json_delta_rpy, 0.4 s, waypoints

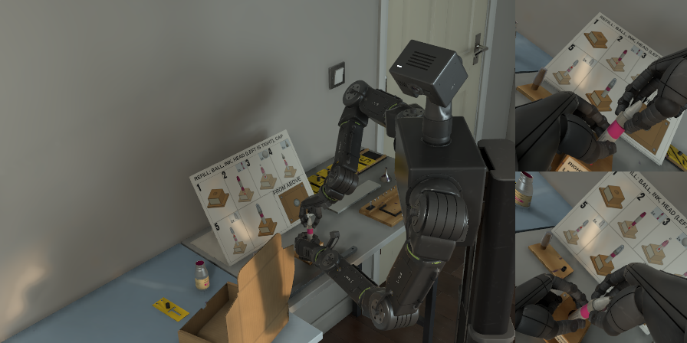R 354 -283 108, 4 2 -100, 85 -52 2, 9, tips 12 29 103, 21 53 105, 3 49 105, -8 34 52, -18 33 47. L 361 -277 68, -11 -97 -23, -99 12 0, 12, tips 13 -25 105, 19 -49 106, 6 -49 105, -8 -36 47, -19 -36 42. Base. Camera 313 1411 1245, 10 -87 -49, -100 -8 -6

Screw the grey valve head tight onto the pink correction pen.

{"right": {"position": {"x": 0.6, "y": 1.1, "z": 0.2}, "rotation": {"roll": -0.6, "pitch": -0.2, "yaw": 16.7}, "grip": 0.00, "thumb": {"thumb_x": 3.0, "thumb_y": 16.0, "thumb_z": -6.0}, "index": {"index_x": -2.5, "index_y": -11.5, "index_z": -4.5}, "middle": {"middle_x": 1.8, "middle_y": -7.0, "middle_z": -3.5}, "ring": {"ring_x": 0.0, "ring_y": 0.0, "ring_z": -2.7}, "little": {"little_x": -0.1, "little_y": 1.0, "little_z": -2.9}}, "left": {"position": {"x": 0.0, "y": 0.1, "z": -0.5}, "grip": 0.00, "thumb": {"thumb_x": 3.0, "thumb_y": -30.6, "thumb_z": -13.0}, "index": {"index_x": -2.0, "index_y": 15.0, "index_z": -6.0}, "middle": {"middle_x": -2.0, "middle_y": 14.0, "middle_z": -7.0}, "ring": {"ring_x": -0.1, "ring_y": -0.2, "ring_z": 0.0}, "little": {"little_x": 0.3, "little_y": 0.0, "little_z": -0.1}}, "base": {"forward": 0.3, "left": -0.1, "turn_left": 0.1}}
